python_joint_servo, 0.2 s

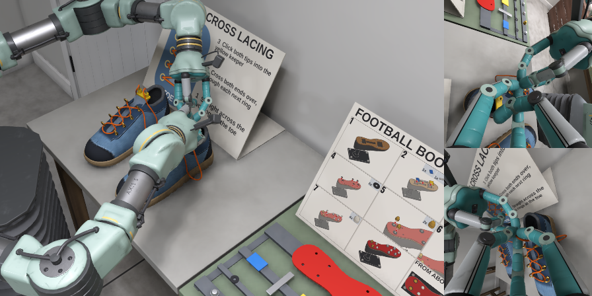R joints 96 35 -88 96 -82 42 -26, 584 24 191, 29 82 -49, -16 -47 -87, 0, tips 0 -11 148, 6 2 145, -5 3 145. L joints 98 29 -84 66 -73 89 -99, 591 47 191, -8 -74 -66, -29 -62 73, 9, tips 0 -27 100, 6 -2 145, -4 -2 145. Torso joints 199. Base. Camera 533 -887 1000, 10 71 -70, 99 -14 0
right.servo_j([1.684, 0.605, -1.528, 1.682, -1.434, 0.728, -0.448])
right.gripper.move(0.000)
right.move_thumb(0.000, -0.011, 0.148)
right.move_index(0.006, 0.002, 0.145)
right.move_middle(-0.005, 0.003, 0.145)
left.servo_j([1.713, 0.504, -1.474, 1.157, -1.268, 1.559, -1.722])
left.gripper.move(0.009)
left.move_thumb(0.000, -0.027, 0.100)
left.move_index(0.006, -0.002, 0.145)
left.move_middle(-0.004, -0.002, 0.145)
torso.move(0.199)
base.move(0.000, 0.000, 0.000)

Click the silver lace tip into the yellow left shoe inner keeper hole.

right.servo_j([1.685, 0.605, -1.527, 1.683, -1.433, 0.729, -0.449])
right.move_thumb(0.000, -0.007, 0.147)
right.move_index(0.003, 0.002, 0.144)
right.move_middle(-0.003, 0.002, 0.144)
left.servo_j([1.713, 0.503, -1.475, 1.157, -1.270, 1.557, -1.722])
left.gripper.move(0.017)
left.move_index(-0.010, -0.003, 0.136)
left.move_middle(0.012, -0.003, 0.136)
